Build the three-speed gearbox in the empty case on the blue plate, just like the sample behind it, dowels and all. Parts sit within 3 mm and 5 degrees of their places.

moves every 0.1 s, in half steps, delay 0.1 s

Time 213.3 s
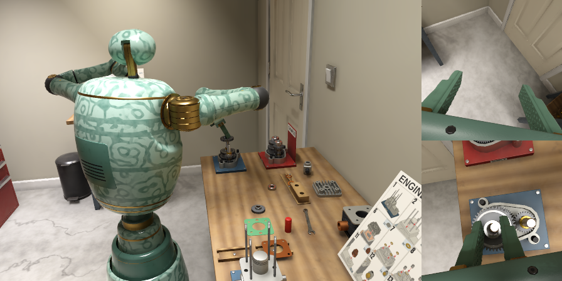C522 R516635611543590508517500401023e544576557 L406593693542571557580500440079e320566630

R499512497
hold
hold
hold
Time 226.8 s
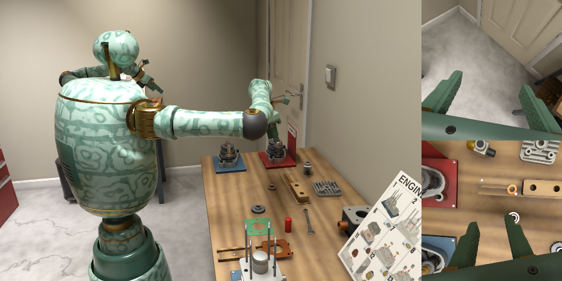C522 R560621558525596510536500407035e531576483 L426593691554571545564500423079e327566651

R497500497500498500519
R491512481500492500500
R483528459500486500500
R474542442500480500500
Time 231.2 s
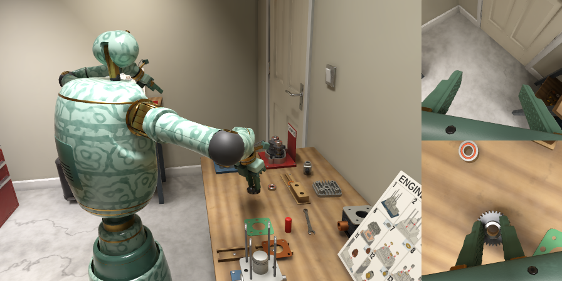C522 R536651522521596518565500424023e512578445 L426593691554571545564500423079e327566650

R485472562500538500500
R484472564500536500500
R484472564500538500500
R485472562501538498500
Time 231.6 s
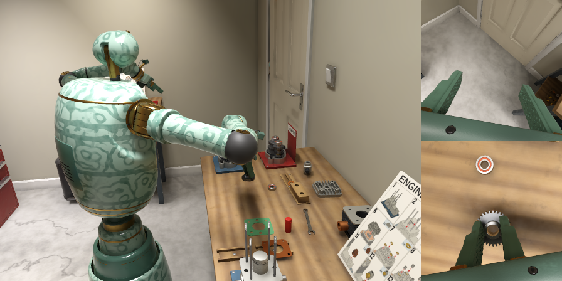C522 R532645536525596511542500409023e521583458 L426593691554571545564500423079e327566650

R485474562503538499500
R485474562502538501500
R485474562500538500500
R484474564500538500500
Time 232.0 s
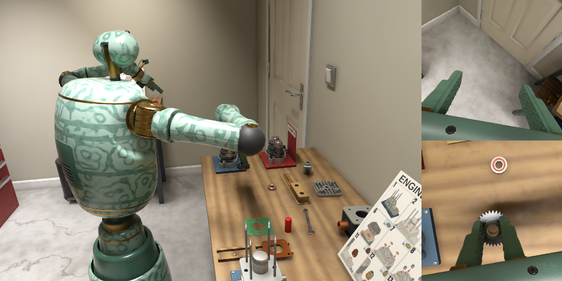C522 R529640549527596504516500401023e529585476 L426593691554571545564500423079e327566650

R482474564502538501500
R482476564502538501500
R482476564500538500500
R483476562500536500500
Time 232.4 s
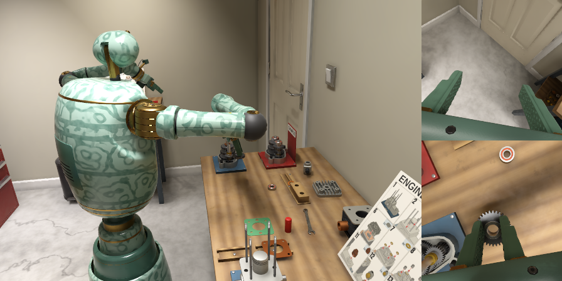C522 R526635563527596497488500401023e532580496 L426593691554571545564500423079e327566650

R482476564502536501500
R483478562502536501500
R482480564502538501500
R480480563502538501500
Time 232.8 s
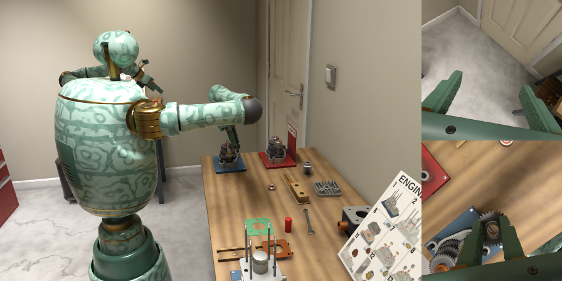C522 R522630576525596489462499408023e531573514 L426593691554571545564500423079e327566650

R480484563500536500500
R483492560501534498500
R485502554501532498500
R489520534502526501500
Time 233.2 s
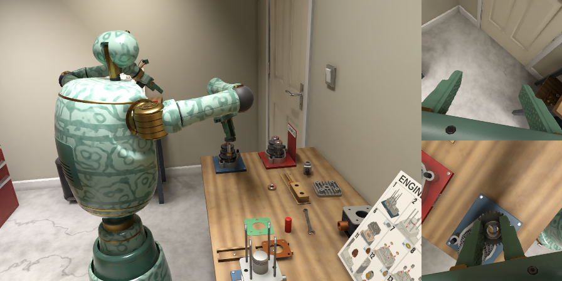C522 R519628590521596482438499422023e525568530 L426593691554571545564500423079e327566650

R493532517502518501500
R497526503
R500508500
R498500499500500500500
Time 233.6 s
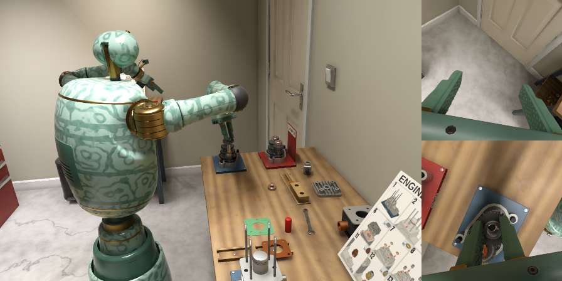C522 R517633595519596480427500431023e522570536 L426593691554571545564500423079e327566650

R498498499
hold
R501504504
R500508508502500501500
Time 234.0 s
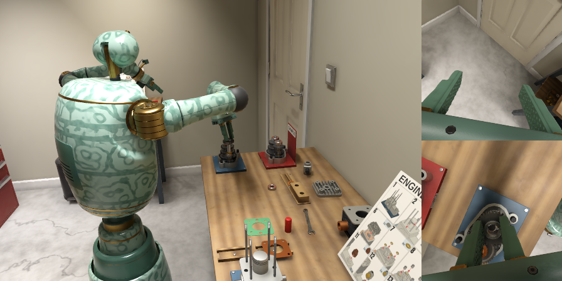C522 R517633595519596480427500431023e522570536 L426593691554571545564500423079e327566650

R498512508
R499510502
R500510500
R501512498
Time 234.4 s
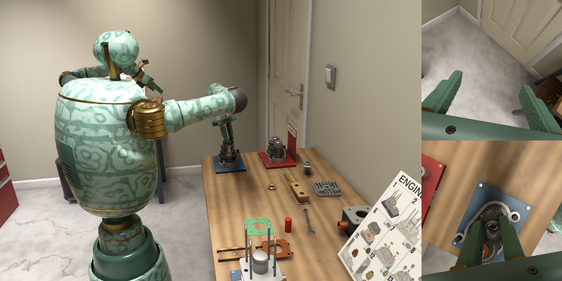C522 R517635597518596480427500431023e522572537 L426593691554571545564500423079e327566650

R500512500
R500510500
R498504499
hold
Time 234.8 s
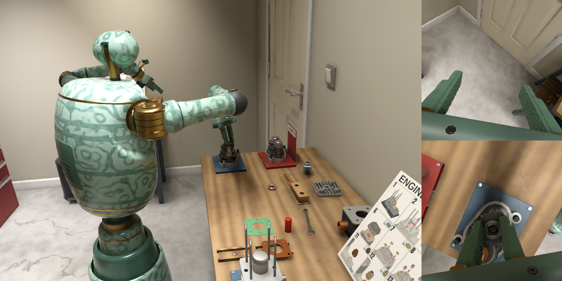C522 R517638597518596480427500431023e522574537 L426593691554571545564500423079e327566650

hold
hold
R501520498
R501540498
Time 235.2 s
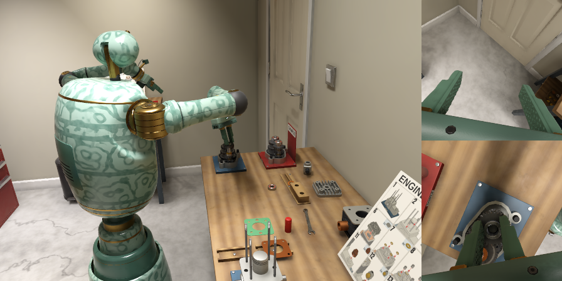C522 R517639597519596481427500431023e522574537 L426593691554571545564500423079e327566650

R501540498
R500526500
R498512499
hold
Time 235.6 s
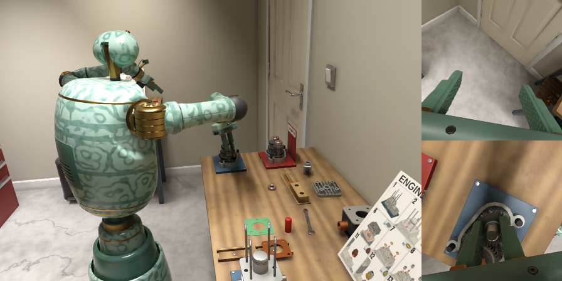C522 R517646596519596480427500431023e521579538 L426593691554571545564500423079e327566650

hold
R498506499499500502510
R498506499500500500508
hold
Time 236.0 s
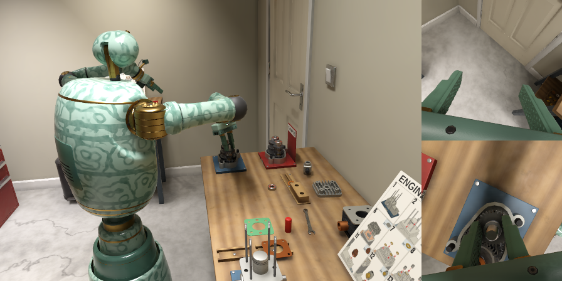C522 R517646596518596480427500431032e521579538 L426593691554571545564500423079e327566650

hold
R501496498
R501472498
R503448499500502500527
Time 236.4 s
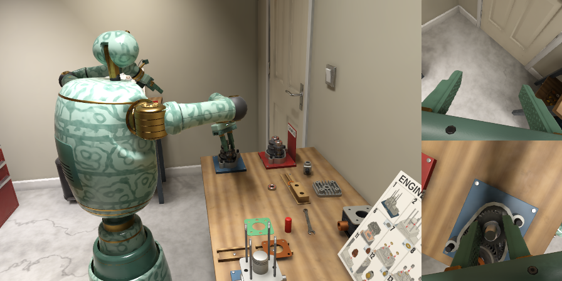C522 R517646596519596480427500431031e521579538 L426593691554571545564500423079e327566650

R503444497500504500500
R509458490501508503500
R528482477503518503500
R547502462503528503500
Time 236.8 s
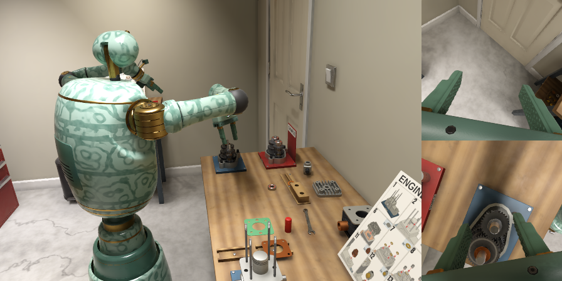C522 R519636595517597480424500435058e522572536 L426593691554571545564500423079e327566650

R559514453503534503500
R564520451505536504500
R564524449505536504500
R564524449506536502500
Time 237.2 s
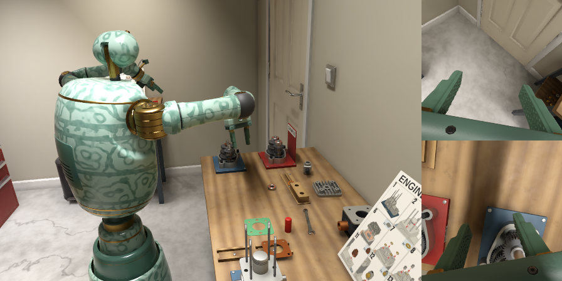C522 R531639586509598480410500456058e527573527 L426593691554571545564500423079e327566650

R566524449506536502500
R564524451506536502500
R564526451506538500500
R566526449506538500500
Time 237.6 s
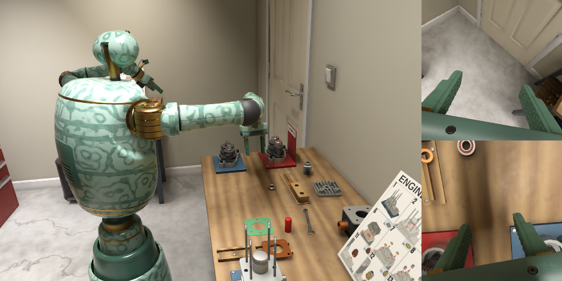C522 R545644575503598482402499482058e530577516 L426593691554571545564500423079e327566650

R566526449506536500500
R566524451506536500500
R566526451507536498500
R565526453507536498500
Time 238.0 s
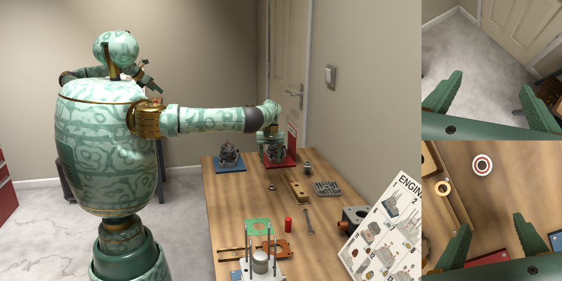C522 R560650565498599487400499509058e531580508 L426593691554571545564500423079e327566650

R566526451507536498500
R562524455507536498500
R552522460505530497500
R541516469503522497500
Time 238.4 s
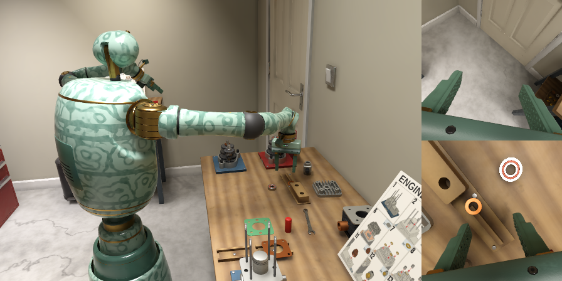C522 R573656555496600492406499535058e532584504 L426593691554571545564500423079e327566650

R522508482503512499500
R508502494
hold
hold
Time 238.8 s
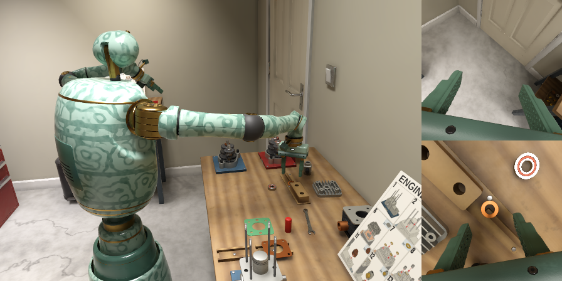C522 R578658552496600494409499542058e531586504 L426593691554571545564500423079e327566650

R498498499501500498479
hold
hold
hold
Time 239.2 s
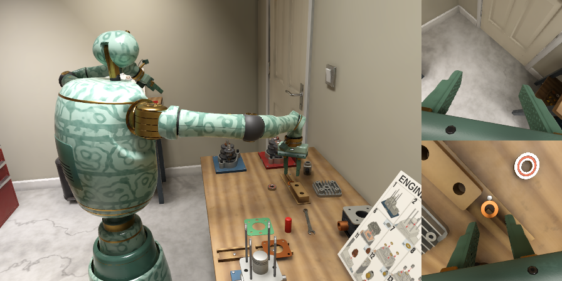C522 R578657552497600494409500542037e531586503 L426593691554571545564500423079e327566650

R500502500
R497518491503500499500
R495536482505500497500
R497542484506500495500
R498538493
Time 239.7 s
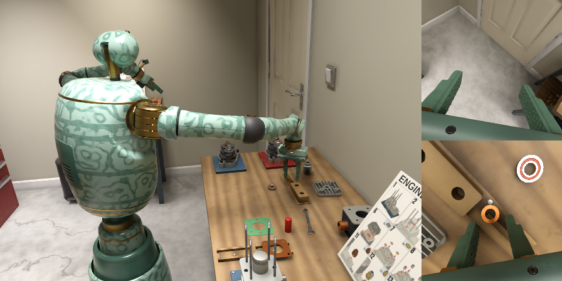C522 R577661550498600496409500542037e531587501 L426593691554571545564500423079e327566650

R498522499503500499500
hold
hold
R499500497500500500463
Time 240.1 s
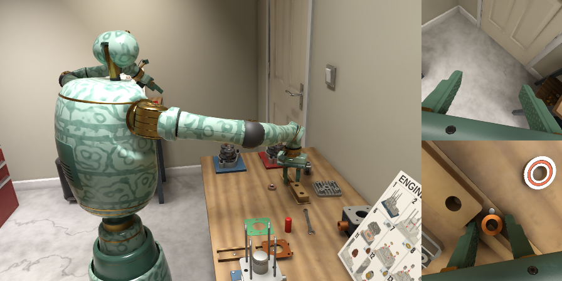C522 R577667549499600498409500542037e531590499 L426593691554571545564500423079e327566650

R500500500
hold
R500500500
hold
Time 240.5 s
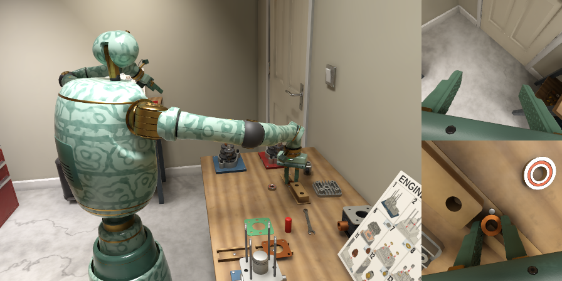C522 R577667549499600498409500542026e531590499 L426593691554571545564500423079e327566650

hold
R498474499
R496450501501498503500
R487442508501494504500
R473450521498488506500
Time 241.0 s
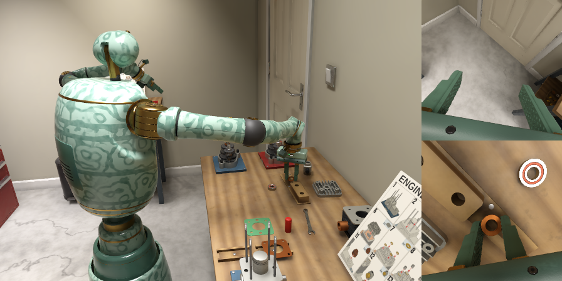C522 R576660549499600498409499541025e531588498 L426593691554571545564500423079e327566650

R451454537494478506500
R431456552491470508500
R422456562489468507500e502472540
R419458565489468507500
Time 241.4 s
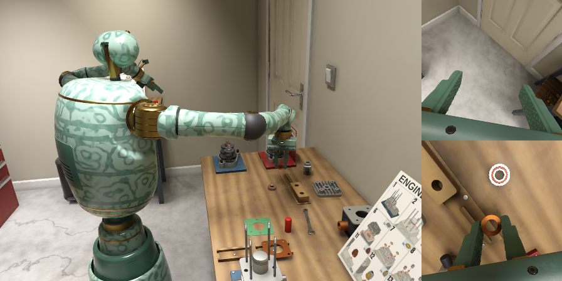C522 R565651558495600493403497525025e532583500 L426593691554571545564500423079e327566650

R420460563489468507500
R418460562489466507500
R420460563488468505500
R419462565488468505500
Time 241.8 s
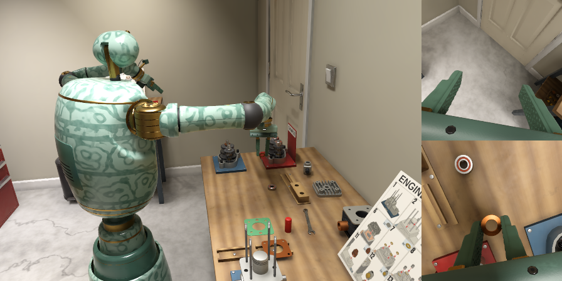C522 R548642572493598484400493501025e531578510 L426593691554571545564500423079e327566650

R419464565489468503500
R420466563489466503500
R419468565487466502500
R421472563487468500500
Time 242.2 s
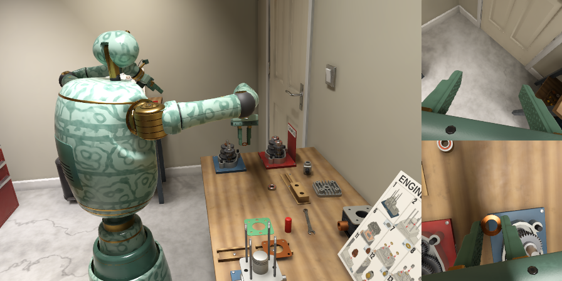C522 R531635585496596474403490478025e527573526 L426593691554571545564500423079e327566650

R430486556489474501500
R442500545493478502500
R464522527495484503500
R484534512496490501500
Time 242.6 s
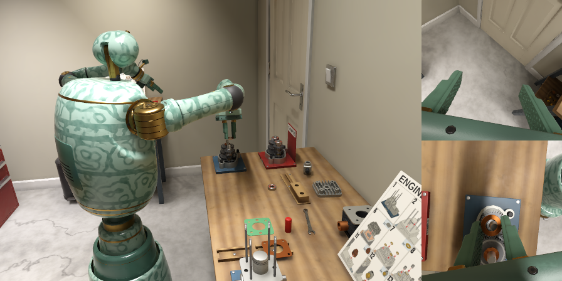C522 R517633596501594467409487461025e519570542 L426593691554571545564500423079e327566650

R497526501
R498508499500498500500
hold
hold
